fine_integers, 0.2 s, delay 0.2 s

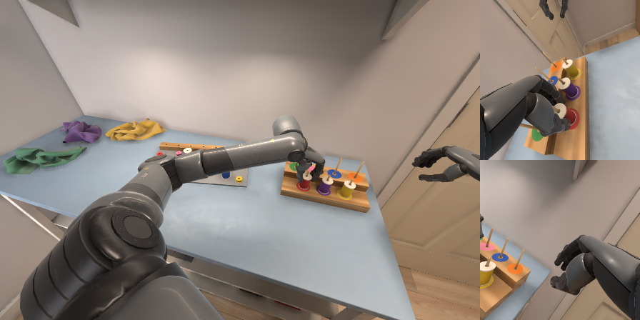R 758 -81 180, 23 44 -87, 71 53 46, 23, tips 17 27 123, 25 66 125, 6 66 125, -14 67 121. L 618 183 81, -1 -1 -100, -85 53 0, 29, tips 16 -22 124, 25 -67 125, 6 -68 124, -13 -41 60. Base. Head 41 40. Camera 114 56 549, 58 50 -64, 66 -75 0
75811,-8122,17953,12870,27251,8072,2252,1691,2696,12333,2526,6616,12458,560,6581,12466,-1436,6696,12120,61830,18347,8074,15180,-27359,37,2887,1649,-2240,12366,2536,-6728,12468,560,-6827,12448,-1334,-4122,5961,0,0,0,7152,6970

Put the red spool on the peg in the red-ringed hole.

75812,-8113,17949,12870,27252,8071,2275,1702,2686,12332,2532,6591,12474,560,6601,12474,-1489,6684,12124,61850,18351,7954,15184,-27364,36,3350,1630,-1945,12377,2541,-6985,12485,560,-7032,12447,-1319,-4074,6030,0,2,2,7141,6972
